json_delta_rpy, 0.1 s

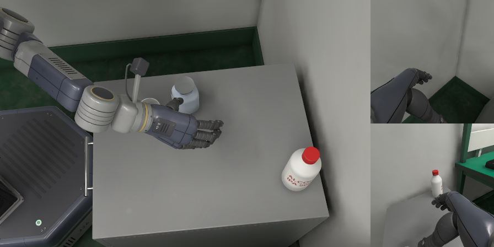R 367 -497 156, 68 3 -73, 6 -100 1, 88, tips 15 -5 124, 21 98 125, 4 98 125, -13 98 122, -28 99 105. L 399 -2 272, 21 -45 -87, -92 -39 -2, 96, tips 15 12 123, 21 -106 124, 4 -106 125, -13 -107 122, -28 -104 102. Camera 83 -750 952, 28 30 -91, 64 -76 -5

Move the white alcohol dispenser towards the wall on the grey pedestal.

{"right": {"position": {"x": 0.0, "y": 20.4, "z": -3.0}, "rotation": {"roll": -0.2, "pitch": -0.4, "yaw": 1.6}}}
